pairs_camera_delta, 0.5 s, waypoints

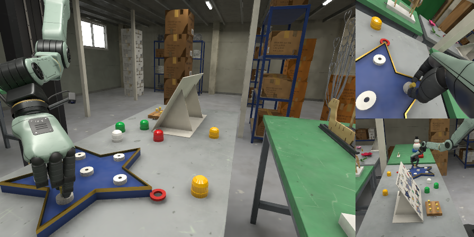R -253 150 428, -3 96 28, 72 21 -66, 7, tips 19 37 149, 21 73 150, 8 54 75, -14 51 68. Base. Camera 330, 3 -96 -28

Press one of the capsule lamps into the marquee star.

position x=-5 y=-26 z=-1 grip=+5 thumb thumb_x=+0 thumb_y=-4 thumb_z=+0 index index_x=-1 index_y=+6 index_z=+0 middle middle_x=+0 middle_y=-1 middle_z=+10 ring ring_x=+0 ring_y=-3 ring_z=+11
